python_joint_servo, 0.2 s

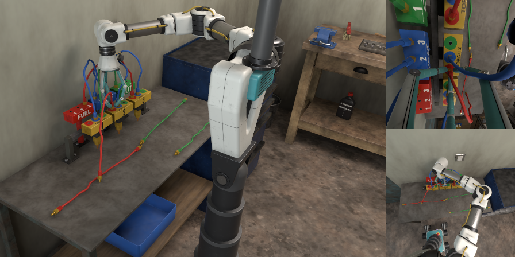R joints 89 38 -95 91 96 -85 -100, 603 -175 177, -13 7 -99, -88 46 14, 17, tips 0 -16 199, 12 7 199, -13 8 200. Torso joints 438. Base. Camera -289 876 929, 38 -76 -53, -87 -49 8
arm.servo_j([1.545, 0.661, -1.657, 1.584, 1.681, -1.489, -1.747])
arm.gripper.move(0.017)
arm.move_thumb(0.000, -0.016, 0.199)
arm.move_index(0.012, 0.007, 0.199)
arm.move_middle(-0.013, 0.008, 0.200)
torso.move(0.438)
base.move(0.000, 0.000, 0.000)

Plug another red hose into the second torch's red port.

arm.servo_j([1.564, 0.693, -1.697, 1.739, 1.529, -1.443, -1.620])
arm.gripper.move(0.023)
arm.move_thumb(0.000, -0.017, 0.200)
arm.move_index(0.016, 0.009, 0.199)
arm.move_middle(-0.016, 0.009, 0.199)
